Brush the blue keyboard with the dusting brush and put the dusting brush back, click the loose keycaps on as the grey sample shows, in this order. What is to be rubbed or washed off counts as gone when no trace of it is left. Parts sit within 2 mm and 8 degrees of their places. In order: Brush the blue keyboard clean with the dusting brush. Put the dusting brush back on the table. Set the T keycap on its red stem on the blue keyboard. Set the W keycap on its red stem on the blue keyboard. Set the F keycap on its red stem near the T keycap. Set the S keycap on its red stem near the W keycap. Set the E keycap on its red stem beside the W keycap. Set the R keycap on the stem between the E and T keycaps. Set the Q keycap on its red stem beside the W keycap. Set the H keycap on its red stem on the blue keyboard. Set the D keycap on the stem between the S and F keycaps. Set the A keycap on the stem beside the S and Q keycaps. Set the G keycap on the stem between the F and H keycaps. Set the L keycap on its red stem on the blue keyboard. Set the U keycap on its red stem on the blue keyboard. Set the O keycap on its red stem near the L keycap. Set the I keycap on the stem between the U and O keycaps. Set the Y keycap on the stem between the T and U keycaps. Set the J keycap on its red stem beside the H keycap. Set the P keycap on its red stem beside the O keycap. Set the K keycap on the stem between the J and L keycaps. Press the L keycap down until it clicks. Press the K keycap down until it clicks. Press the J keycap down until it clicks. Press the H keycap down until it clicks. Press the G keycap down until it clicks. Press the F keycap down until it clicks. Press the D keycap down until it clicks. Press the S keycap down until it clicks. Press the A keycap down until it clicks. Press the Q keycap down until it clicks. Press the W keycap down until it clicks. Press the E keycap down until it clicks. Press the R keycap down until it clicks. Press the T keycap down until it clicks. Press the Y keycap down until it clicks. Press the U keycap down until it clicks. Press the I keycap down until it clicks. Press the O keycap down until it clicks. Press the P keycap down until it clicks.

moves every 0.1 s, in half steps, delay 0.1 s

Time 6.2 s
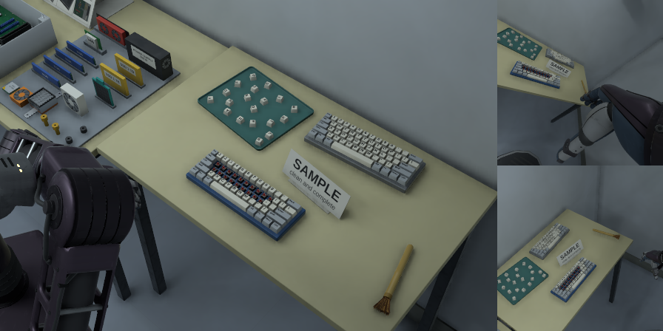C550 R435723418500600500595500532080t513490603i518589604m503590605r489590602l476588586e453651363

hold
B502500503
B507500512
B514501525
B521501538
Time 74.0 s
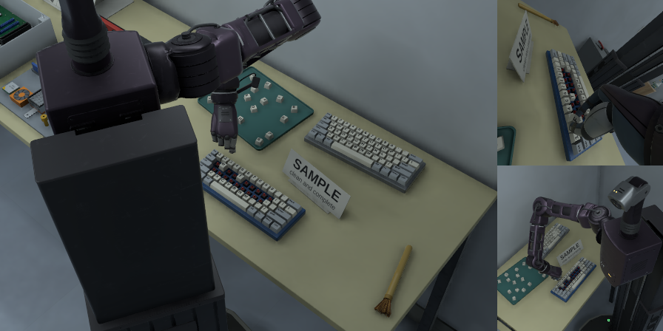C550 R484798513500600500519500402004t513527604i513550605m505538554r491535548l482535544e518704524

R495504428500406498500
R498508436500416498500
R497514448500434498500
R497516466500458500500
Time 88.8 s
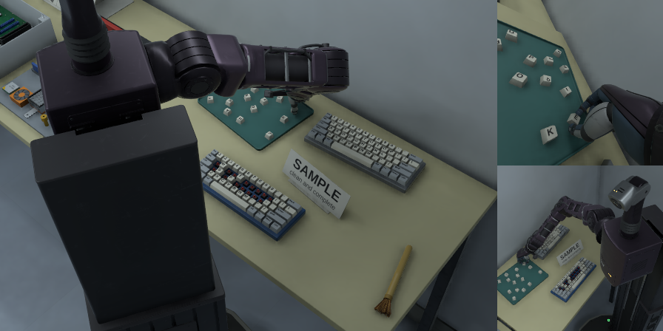C550 R525811564500600500509500600006t513526604i513553605m505536562r492534555l482533550e535718497

Rt500504499i500496499m500500499r500500499l500500499
Rt500507498i501493498m500500497r500500497l500500498
R498496498
R498490498m500500497l501500498
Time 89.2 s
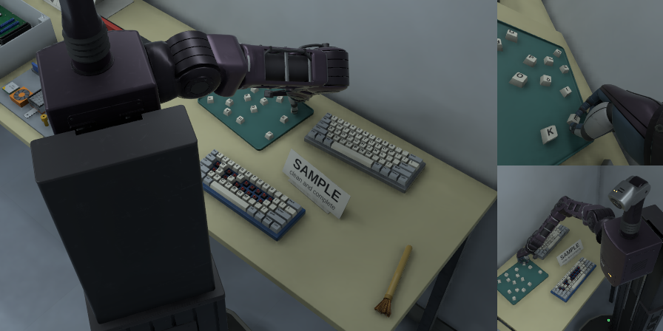C550 R525811564500600500509500600003t513527604i513551605m505536560r492534554l482533549e535718497

R496478496500502500500m500500497r500500498l501500498
R493464491500504500500r500500498
R479454474500508500500m500500497r500500498l500500498
R463446451500514500500
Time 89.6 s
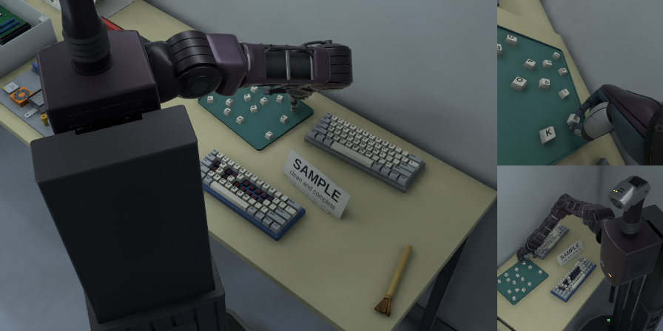C550 R525807564500600500510500599003t513527604i513551605m506536557r492534552l483533547e537715496

R445452427500522500500t501505499r500500498
R429466406500528500500m500501499r500501498l500501499
R418484393498532500500
R415494387498534500500
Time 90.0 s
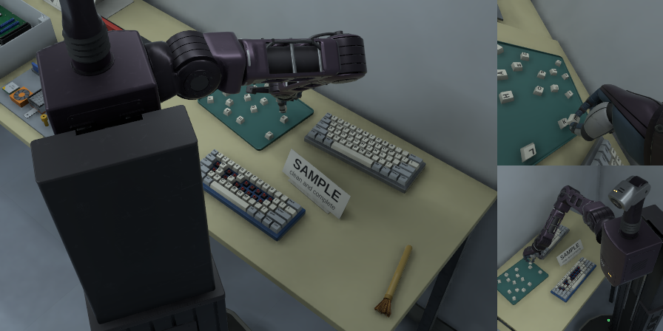C550 R515798551500600501524499597004t513527604i513551605m506537555r492534550l482533545e542707492

R422500395498532500500
R436502412500526500500
R443502427500522500500
R438504437498518502500e480578440
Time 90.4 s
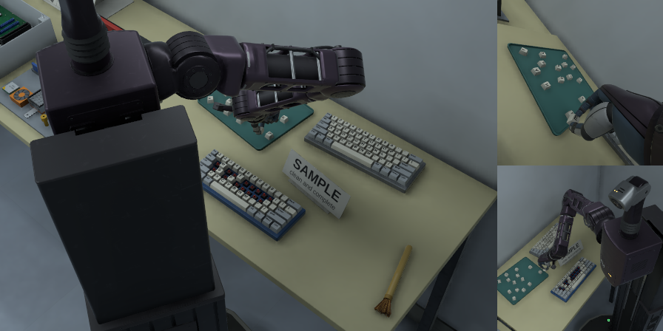C550 R499797529500600501545499589004t513527604i513551605m506537555r492535549l482534545e540716487

R432506456499510506500e462616371
R469502467498510500500e440624313
R503500472499512494500e436590331
R509500471499510494500e443554385
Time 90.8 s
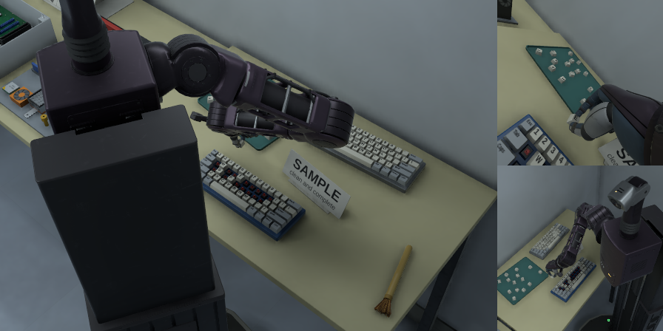C550 R489798521497600500551502586004t513527604i513551605m506537555r492535549l482534545e534733467

R490504479502506498500e449538424
R484504481502506500500e444536435
R482502482502506498500e444532441
R482502480500506498500e449524451
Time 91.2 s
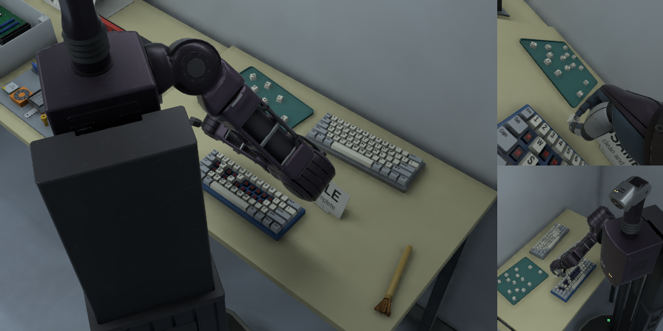C550 R490798516499600500557500582004t513527604i513551605m506537555r492535549l482534545e520744444

R482502480500508500500e454518460
R482502478500508500500e454516460
R475508470500510500500e437518448
R468516461500512500500e420516437
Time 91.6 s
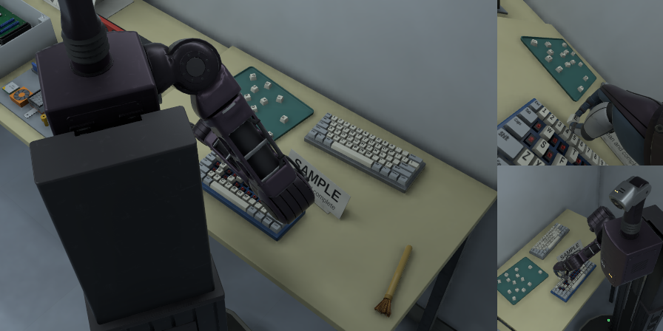C550 R486798511500600500561500579004t513527604i513551605m506537555r492535549l482534545e510748436

R473518468500510500500e433510452
R484516483
hold
hold
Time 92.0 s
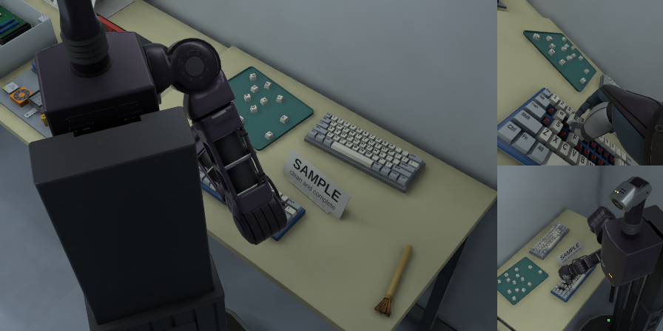C550 R482801506500600500565500576004t513527604i513551605m506537555r492535549l482534545e501749429

hold
hold
hold
hold
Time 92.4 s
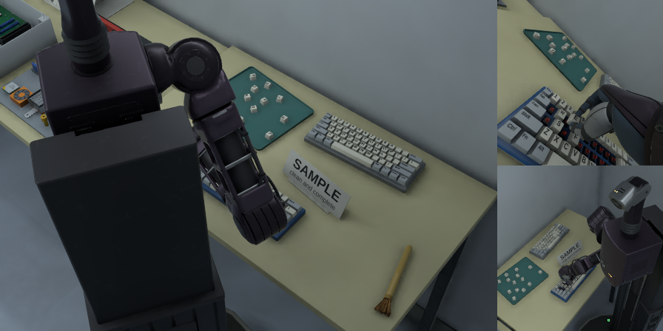C550 R482802506500600500565500576004t513527604i513551605m506537555r492535549l482534545e501749429

hold
R498500502
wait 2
R496504502
R496506504t501506498r500501499l500501499
R498508504500498500500
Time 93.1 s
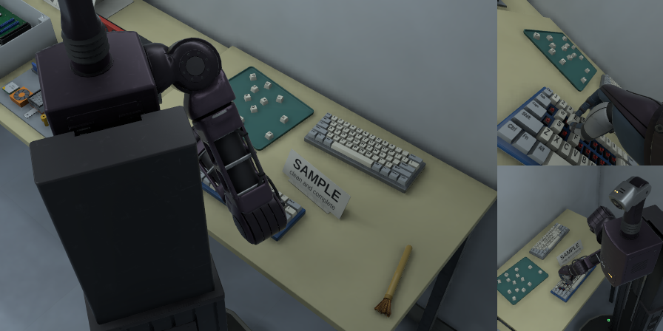C550 R482802506500600500565500576004t513527604i513551605m506537555r492535549l482534545e501749430

R498510504
R498508502
R498506502
hold
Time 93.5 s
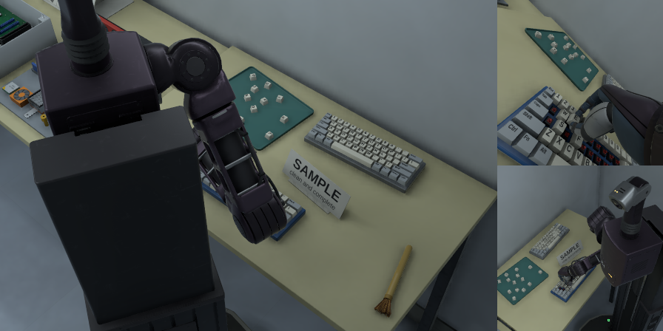C550 R482804507500600500564500576004t513528604i513551605m506537555r492536548l482535544e501750430

hold
hold
R498500500
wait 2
R498500498
hold
R496500498
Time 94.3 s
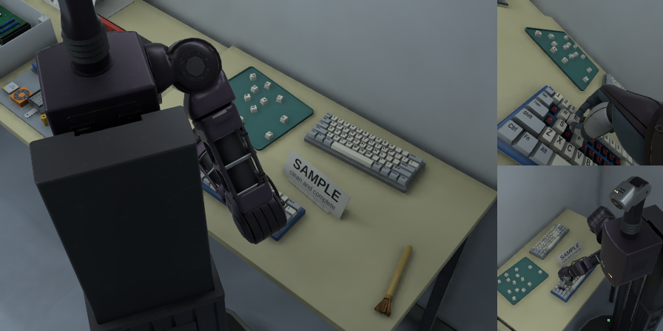C550 R482804507500600500564500576004t513528604i513551605m506537555r492536548l482535544e501749430

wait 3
Rt500503499i500497499
Rt500499500i500499500
Rt500498500i500502500
Rt500498500i500503500
hold
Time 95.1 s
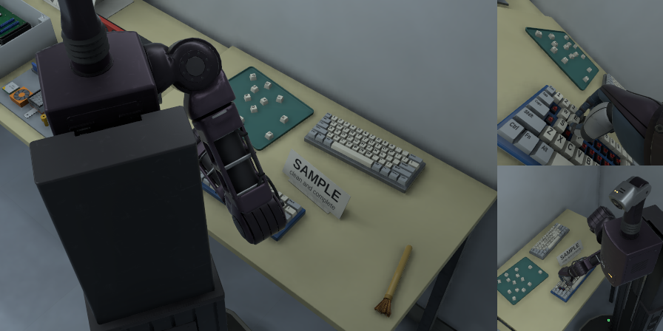C550 R482804507500600500564500576006t513526604i513552605m506537555r492536548l482535544e501749430

Ri500502500m500500501r500500501l500500501
R498496500t500499500i500502500m500500502l500498502
R500490500t500498500m500498504r500497503l500498503
R502478498r500497504l500499502
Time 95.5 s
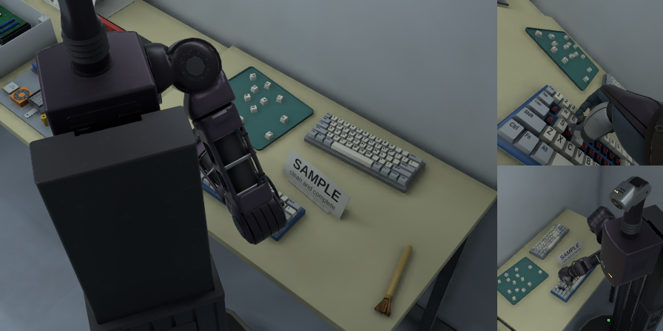C550 R482804506500600500564500576009t513525604i513555605m506537556r492535549l482534545e501749430

R507462493t500498501m500499503e494490480
R511454489l501500501e489488473
R511458489m500500502r500500501
R507472491r500500501l500500501
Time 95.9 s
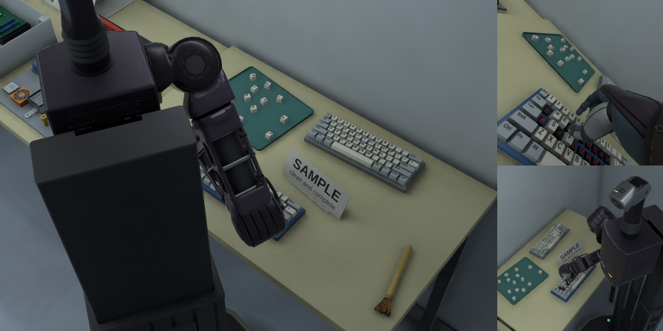C550 R484796505499600500564500576011t513522605i513556605m506536560r492533553l482533547e500747426

R504488498m500500502r500500501l500500501
R500498500l500500501
Rm500501501r500501501l500500501
Rl500500501
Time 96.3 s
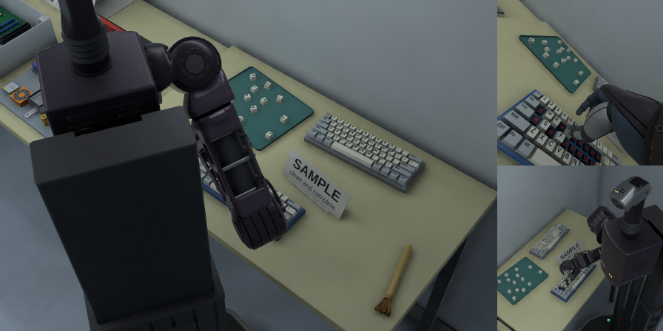C550 R485794504500600500564500576011t513522605i513556605m506536562r492533554l482533549e501746425

Rr500501501l500500502
R494500505
R483504514502498504500e501508512
R468508527505494508500e504514524
R452510541509492511500e506520538
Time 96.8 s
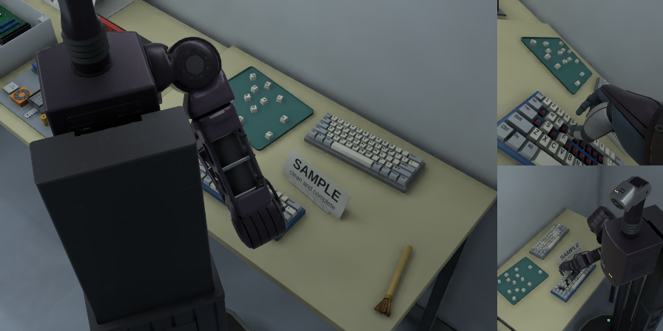C550 R483794506498600501564501577011t513522605i513556605m506536562r492534555l482533550e501747426

R437510552511490515500e505526552
R424510563514488519500e504530566
R412510572514484523500e505530578
R403508577516482523500e505528592
